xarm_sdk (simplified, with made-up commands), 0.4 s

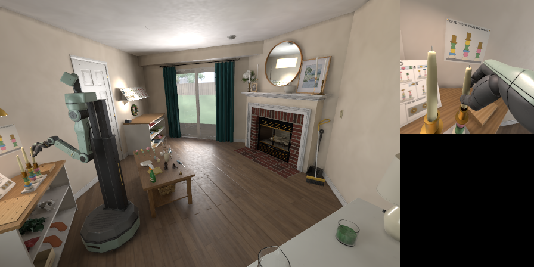R 150 -544 268, 35 -47 -81, -36 -87 35, 4, tips 20 40 148, 21 71 150, 8 54 76, -14 52 68. Base. Camera 1353 1292 853, -94 -16 -29, -15 99 -4
arm.set_servo_cartesian([149.5, -544.0, 267.8, 156.7, -28.2, -10.8])
arm.set_gripper_position(27)
arm.move_thumb(20.1, 39.8, 148.2)
arm.move_index(21.3, 71.3, 150.0)
arm.move_middle(8.2, 53.6, 75.9)
arm.move_ring(-13.6, 52.2, 67.7)
base.move(0.0, 0.0, 0.0)

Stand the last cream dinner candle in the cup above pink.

arm.set_servo_cartesian([151.5, -539.1, 262.2, 157.2, -28.2, -11.1])
arm.set_gripper_position(0)
arm.move_thumb(22.5, 54.6, 143.4)
arm.move_index(23.6, 56.3, 145.1)
arm.move_middle(8.1, 53.7, 76.1)
arm.move_ring(-13.6, 52.3, 67.7)
